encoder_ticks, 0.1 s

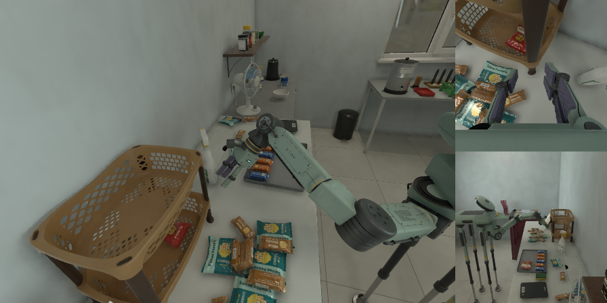R joints -43 113 73 87 107 93 -68, 878 25 1121, 61 27 -75, 41 -91 0, 49. Torso joints 619. Base. Camera 694 570 1627, 24 -79 -56, -97 -24 -7
1557,3328,2874,3036,3271,3108,1279,49,619,0,0,2048

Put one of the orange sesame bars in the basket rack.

1601,3302,2881,3075,3267,3084,1244,49,619,0,0,2048
